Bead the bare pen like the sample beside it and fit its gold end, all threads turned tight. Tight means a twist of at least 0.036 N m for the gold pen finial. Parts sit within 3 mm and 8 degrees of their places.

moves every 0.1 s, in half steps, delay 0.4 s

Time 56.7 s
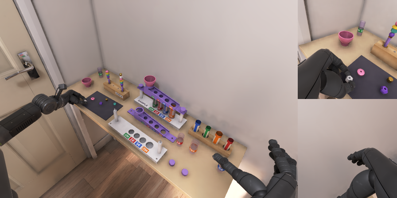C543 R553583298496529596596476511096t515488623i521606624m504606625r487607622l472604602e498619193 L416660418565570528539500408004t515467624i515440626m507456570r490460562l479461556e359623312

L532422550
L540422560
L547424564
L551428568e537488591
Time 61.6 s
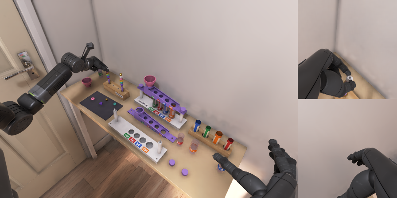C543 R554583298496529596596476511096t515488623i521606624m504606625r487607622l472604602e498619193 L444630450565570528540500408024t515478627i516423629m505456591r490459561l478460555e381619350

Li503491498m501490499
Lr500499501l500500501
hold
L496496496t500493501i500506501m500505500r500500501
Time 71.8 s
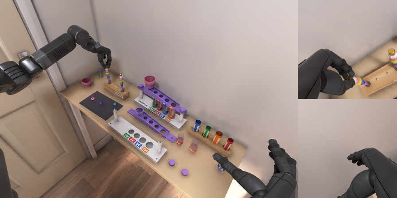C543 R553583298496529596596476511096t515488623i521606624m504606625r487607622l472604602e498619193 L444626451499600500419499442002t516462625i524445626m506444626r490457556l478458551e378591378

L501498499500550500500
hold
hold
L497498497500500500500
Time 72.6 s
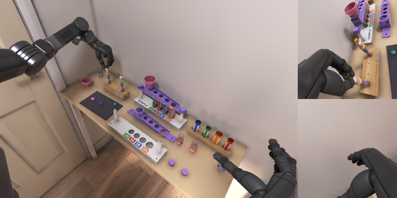C543 R554583298496529596596476511096t515488623i521606624m504606625r487607622l472604602e498619193 L444626451500600500400500509003t516462624i524445626m506444626r490457556l478458551e394580386

L503498494500488500500t500501500i500499500m500499500
L500498497501476501500t500501500i500498500
L499500499501446501500t500501500i499498500m500498500
L500500497500416500500t500502500i500497500m500498500
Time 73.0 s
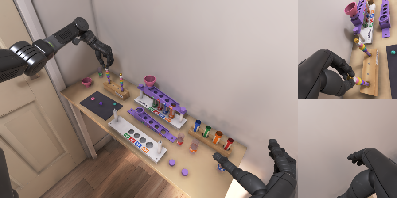C543 R554583298496529596596476511096t515488623i521606624m504606625r487607622l472604602e498619193 L445626451500600499400500508003t516463624i524446626m506444626r490457556l478458551e393581385

L500498494501404499500t500505500i500493500m500495500r500500501l500500501
L503496494501402499500t499506500i500492500m500494500r500501502
L504496496501402499500t499503500i500495500m500496500r500502506l501502505
L504496498500402497500r500501504l501501503
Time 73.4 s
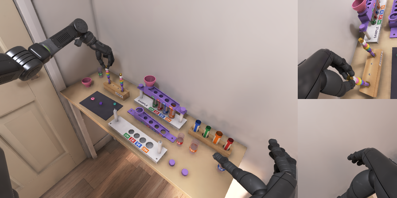C543 R554583298496529596596476511096t515488623i521606624m504606625r487607622l472604602e498619193 L445627451499600500402499480007t516465625i524444626m506442626r490457556l478458551e383587381

L504496498499400499500i500501500l501503504
L504498498500396500500r500500502l501502503
L504498498500394500500m500501500
L504498498500396500500r500500502
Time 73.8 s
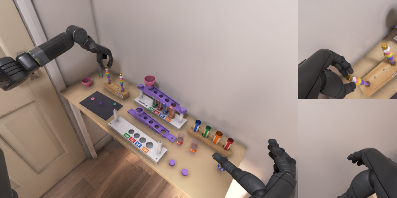C543 R553583298496529596596476511096t515488623i521606624m504606625r487607622l472604602e498619193 L445627450499600500437500422018t515470625i524436626m506436626r490459560l478460554e376592377

L503498497499396501500r500500502l500499501
L503498497499398501500r500500502
L503496497500428503500l500499501
Ll500500501
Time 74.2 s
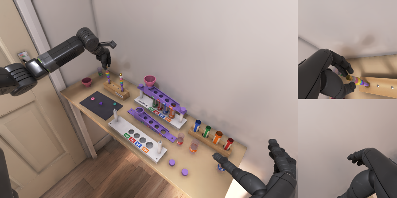C543 R554583298497529596596476511096t515488623i521606624m504606625r487607622l472604602e498619193 L445627450501600500505500400017t515470625i524437626m506437626r490459563l479462558e389597376

L500498497499492501500r500501501
hold
L499498499
Lt500498500i500502500m500502500
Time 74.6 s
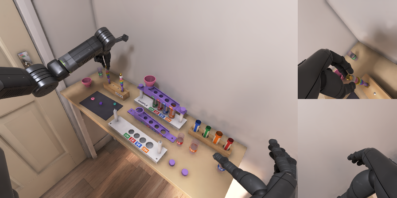C543 R554583298496529596596476511096t515488623i521606624m504606625r487607622l472604602e498619193 L446626450500600500560500420017t515470625i524437626m506437626r490459565l478461559e404596377

L499498499500502500500t500494500i500506500m500506500
L499498499500506500500
L499498499500510500500t500494500i500506500m500506500
L500496497500514500500t500494499i500507499m500506499
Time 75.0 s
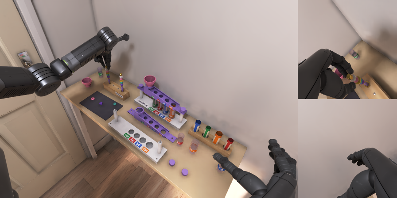C543 R554583298496529596596476511096t515488623i521606624m504606625r487607622l472604602e498619193 L445626450500600500560500420017t515469625i524437626m506437626r490460566l478461559e405596377

L500498497500530500500t500499499i499507499m500506499
L499498499500552500500t500495498i499503499m500503498
L497498500500576500500t501489497i498503499m500503498r500500498l501499498
L497498497500596500500t502483495i498504498m500504497r500500497
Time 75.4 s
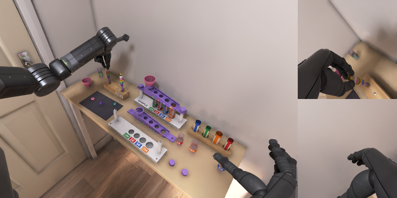C543 R554583298496529596596476511096t515488623i521606624m504606625r487607622l472604602e498619193 L445626450500600500555500416005t515464625i525444626m506444626r490460566l478461559e403596377

L497498497499606499500t501485495l501499497
L497496497499610499500i499507497r500500497
L497496500500608497500t501488496r500500497l501500498
L499496501501606499500l500500498
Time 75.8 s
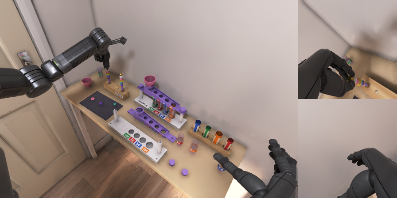C543 R554583298496529596596476511096t515488623i521606624m504606625r487607622l472604602e498619193 L445627450499600500518500402004t515464625i524445626m506445626r490460565l479461558e389597376

L500496500501600499500r500500497l500500498e483460520
L500496500499598499500
L499496501499596499500r500499497l500499498
L501498501499592499500
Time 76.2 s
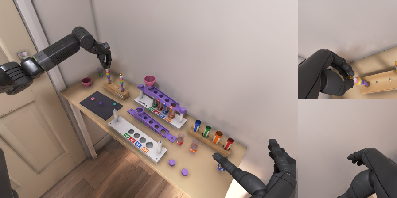C543 R553583298496529596596476511096t515488623i521606624m504606625r487607622l472604602e498619193 L445627450499600500445499417003t515462624i525445626m506445625r490460561l479460556e376592377

L503498500500590500500
L503496497501568499500r500499498l500499498
L501496496501534499500
hold
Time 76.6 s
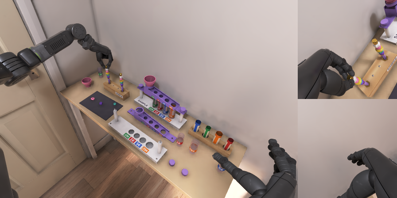C543 R553583298497529596596476511096t515488623i521606624m504606625r487607622l472604602e498619193 L444627451499600499404499471003t515462624i525445626m506445625r490459558l478460553e383585382

Lr500498499
hold
hold
hold
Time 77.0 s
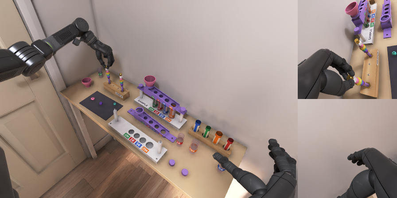C543 R554583298496529596596476511096t515488623i521606624m504606625r487607622l472604602e497619193 L445627451500600500400500509003t515463624i525445626m506445625r490458556l478459551e392580386

hold
L500494497
hold
hold
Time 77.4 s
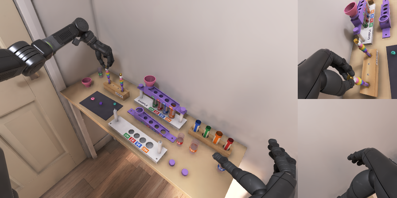C543 R554583298496529596596476511096t515488623i521606624m504606625r487607622l472604602e498619193 L445627451500600500400500509003t515463624i525445626m506445625r490457556l478458551e392580386

hold
L500496497500498500500t501491497i498505498m500504498
L500496497500494500500t500498499i499501499m500501499
L500496497500488500500t500501500i500499500m500499500
